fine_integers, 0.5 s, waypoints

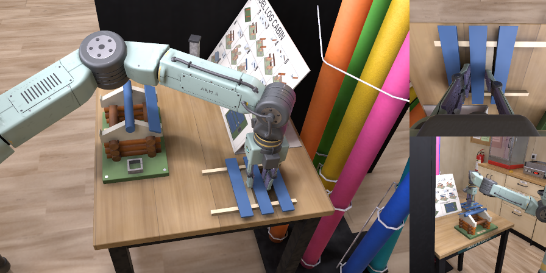R 849 -50 30, 0 0 -100, -99 11 0, 29. Base. Camera 536 -541 773, 22 65 -73, 96 -29 3
84910,-5000,3039,-20946,23401,9,2890,0,0,0

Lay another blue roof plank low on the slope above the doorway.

82801,-3490,10571,-20765,23187,-549,6,5,-2,0
